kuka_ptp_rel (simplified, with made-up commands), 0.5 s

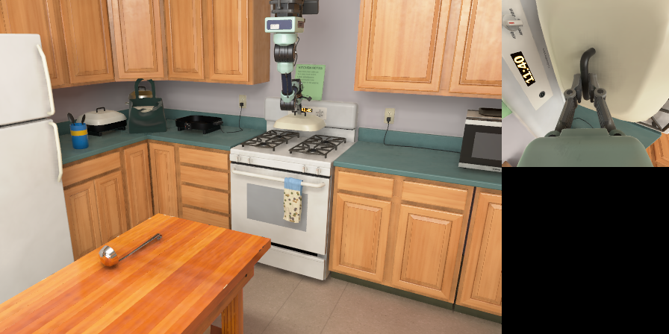R joints -13 22 92 -6 -88 -78, 548 104 1155, 44 0 -90, -90 0 -44, 11. Torso joints 548. Base. Camera -2221 -935 1661, 85 44 -30, 46 -89 0

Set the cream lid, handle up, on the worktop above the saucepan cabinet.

GRIP(0.1)
SET_base({forward 1.3, left -81.7, turn_left 0.07})
